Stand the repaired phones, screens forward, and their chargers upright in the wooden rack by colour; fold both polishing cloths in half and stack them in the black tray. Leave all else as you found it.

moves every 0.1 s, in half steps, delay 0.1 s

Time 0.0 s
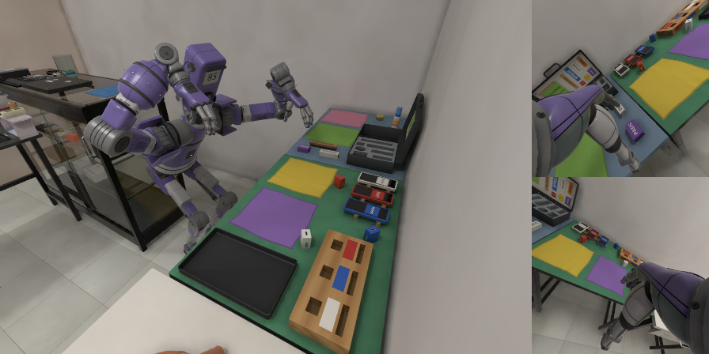C534 R447578444500600500578500438096t515488623i521606624m504606625r487607622e383575418 L531605517500600500422500562096t515512623i521394624m504394625r487393622e518611583

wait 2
R500502500 L500502500
Re497498500 Le498498504
Re494494499 Le495494507
hold
Re493492498 Le493492511
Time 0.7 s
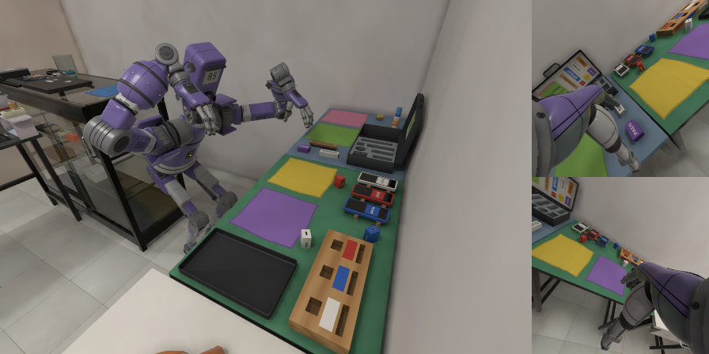C534 R447578444500600500578500438096t515488623i521606624m504606625r487607622e383574418 L531605517500600500422500562096t515512623i521394624m504394625r487393622e518610583

Re490490498 Le493490514
Re487488497 Le490486516
Re490490498 Le492488515
Re487486497 L502502499e490484516
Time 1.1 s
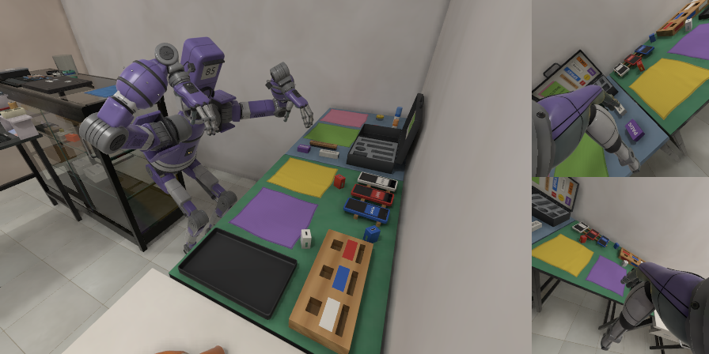C534 R446578444500600500578500438096t515488623i521606624m504606625r487607622e381572418 L531605517500600500422500562096t515512623i521394624m504394625r487393622e517608586

Re486484499 Le488484517
Re486484499 Le487480519
Re485484497 Le485478520
R502502499e483482498 Le485478520
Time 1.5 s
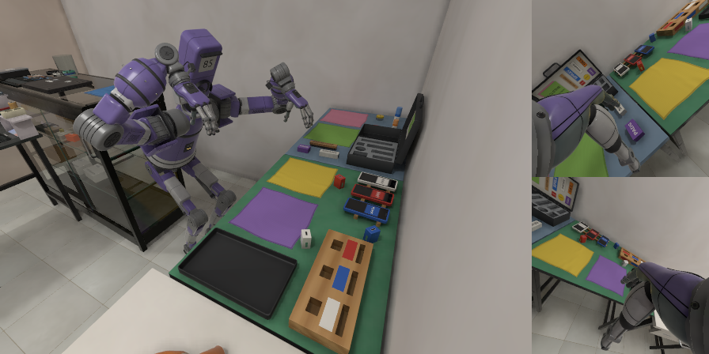C534 R447578444500600500578500438096t515488623i521606624m504606625r487607622e378569417 L531605517500600500422500562096t515512623i521394624m504394625r487393622e514605589

Re483480498 Le485476520
Re483480498 Le485474520
Re484478500 Le484472521
Re482476500 Le484470521
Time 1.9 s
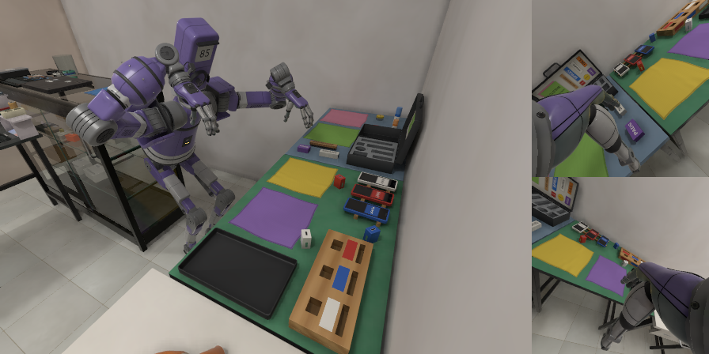C534 R447578444500600500578500438096t515488623i521606624m504606625r487607622e375565417 L531605517500600500422500562096t515512623i521394624m504394625r487393622e511600594

Re483476501 Le484470521
Re484476500 Le485470520
Re484478500 Le486470517
Re484476500 Le486468517
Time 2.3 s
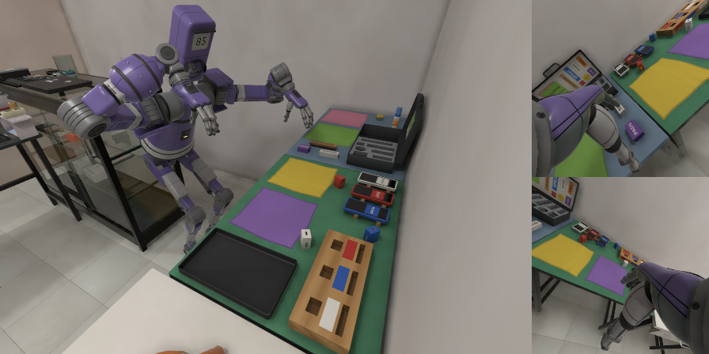C534 R447578444500600500578500438096t515488623i521606624m504606625r487607622e372560417 L531605517500600500422500562096t515512623i521394624m504394625r487393622e508594598

Re486476502 Le487468516
Re487478500 Le487472513
Re487478500 Le489472512
Re488476502 Le489470512
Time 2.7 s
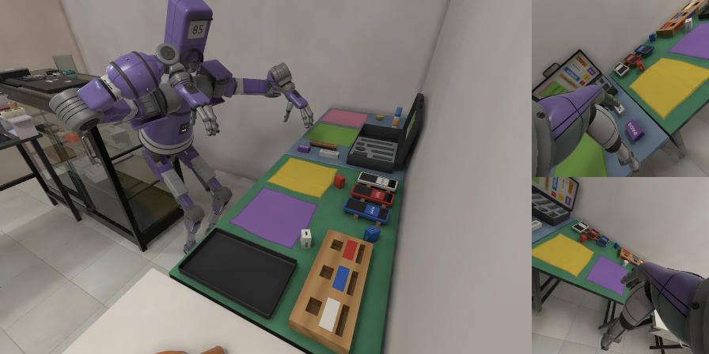C534 R447578444500600500578500438096t515488623i521606624m504606625r487607622e369555417 L531605517500600500422500562096t515512623i521394624m504394625r487393622e505587601

Re490478500 Le489472512
R498500501e490478500 Le489470512
Re488474502 Le491468510
Re491476502 Le491472508
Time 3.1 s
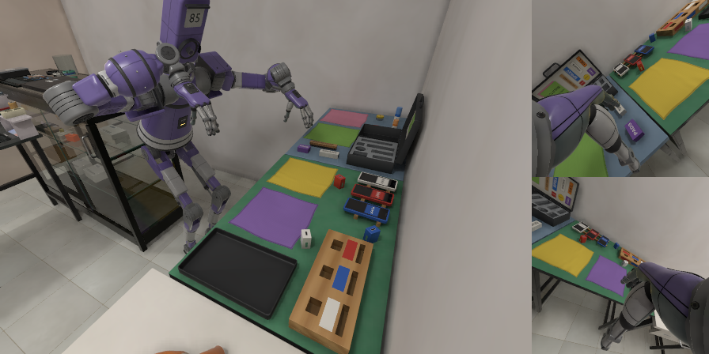C534 R447578444500600500578500438096t515488623i521606624m504606625r487607622e367550417 L531605517500600500422500562096t515512623i521394624m504394625r487393622e503581603

Re493478501 Le491472508
Re491476502 Le491470508
Re491476502 Le491472508
R500500500e491474502 Le491470505
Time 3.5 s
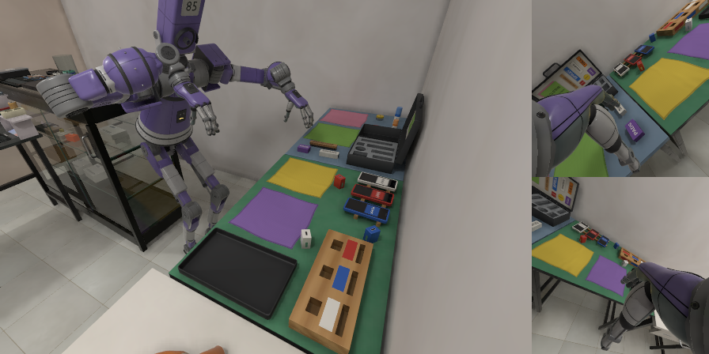C534 R447578444500600500578500438096t515488623i521606624m504606625r487607622e365545418 L531605517500600500422500562096t515512623i521394624m504394625r487393622e501575605

Re493474504 Le491470505
Re493474504 Le491470505
Re493474504 Le491470505
Re493474504 Le490470503
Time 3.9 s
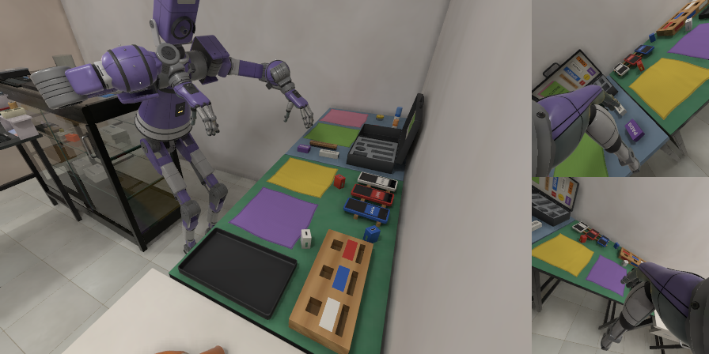C534 R447578444500600500578500438096t515488623i521606624m504606625r487607622e364540418 L531605517500600500422500562096t515512623i521394624m504394625r487393622e499569606

Re494472505 Le490468503
Re494468505 Le488466502
Re494468505 Le490470500
R500498500e495474507 L500498500e492474499
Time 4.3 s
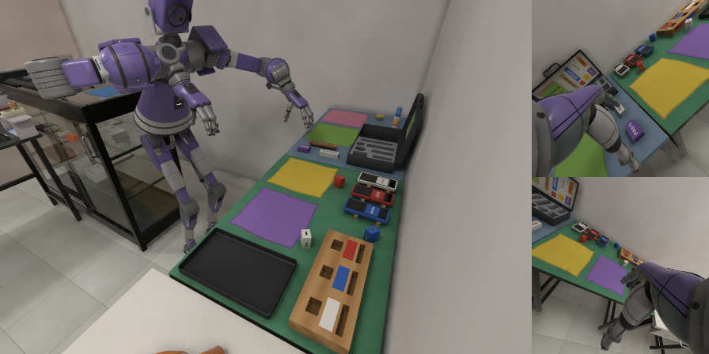C534 R447578444500600500578500438096t515488623i521606624m504606625r487607622e362534419 L531605517500600500422500562096t515512623i521394624m504394625r487393622e497562606

Re497480505 Le492478499
Re497480505 Le492480499
Re497482505 Le494482499
Re498484504 Le494486499
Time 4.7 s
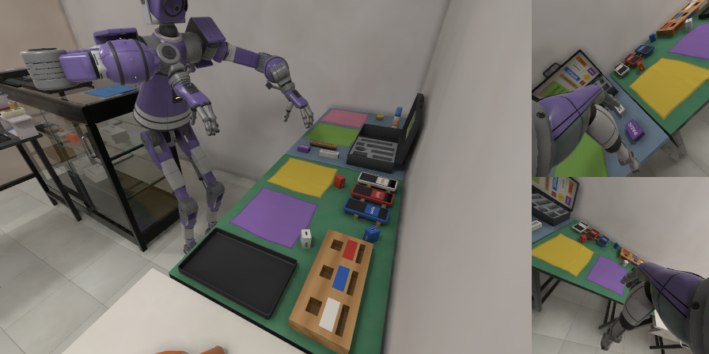C534 R447578444500600500578500438096t515488623i521606624m504606625r487607622e362529420 L531605517500600500422500562096t515512623i521394624m504394625r487393622e495557606

R500498500e498486504 L500496500e494488499
R500496500e498486504 Le494488499
Re497490503
hold
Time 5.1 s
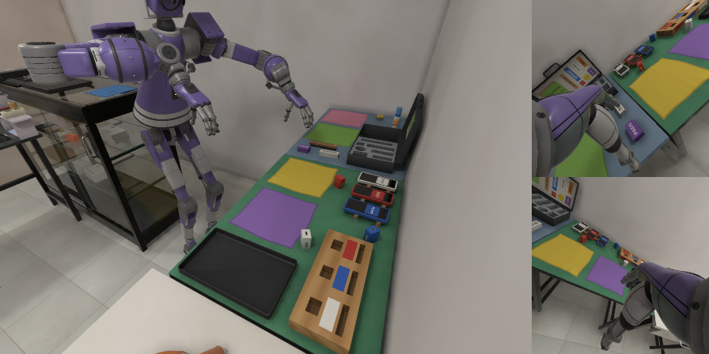C534 R447578444500600500578500438096t515488623i521606624m504606625r487607622e361525421 L531605517500600500422500562096t515512623i521394624m504394625r487393622e494554606

R500496500
hold
R500496500
hold
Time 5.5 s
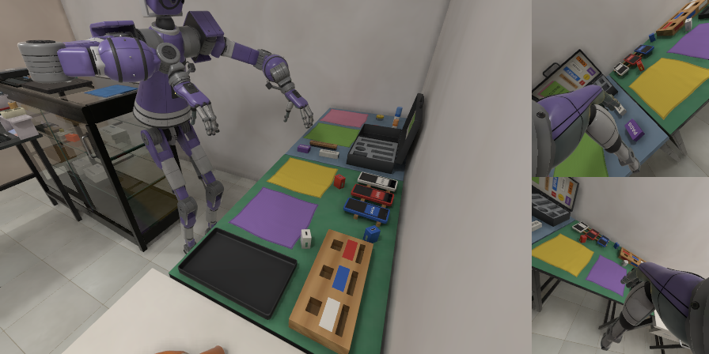C534 R447578444500600500578500438096t515488623i521606624m504606625r487607622e361525421 L531605517500600500422500562096t515512623i521394624m504394625r487393622e494554606

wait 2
Li501500500r500507501
Li502500500m501500500r500533498
Lm502500500r502561474
Li502500500r502554453
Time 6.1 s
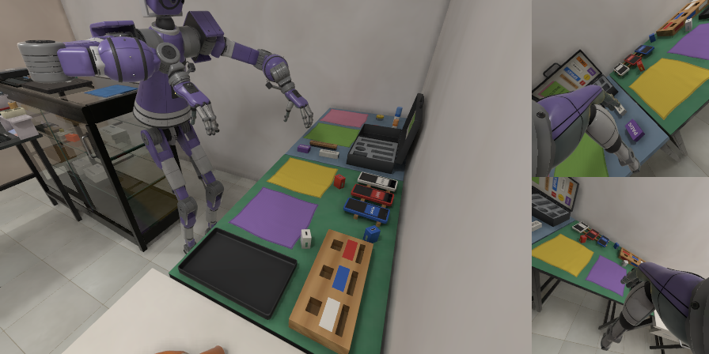C534 R447578444500600500578500438096t515488623i521606624m504606625r487607622e361525421 L531605517500600500422500562096t515512623i522395624m504394625r487406623e494554606

Lr504528451
Lr501507474
hold
Lr500500495
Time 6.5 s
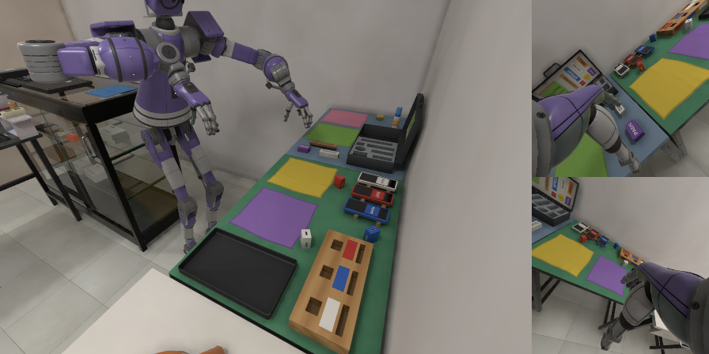C534 R447578444500600500578500438096t515488623i521606624m504606625r487607622e361525421 L531605517500600500422500562096t515512623i524395624m506394625r490460571e494554606

hold
Ri501500500r500494501
Ri502500500m501500500r500467498
Rm502500500r502439474
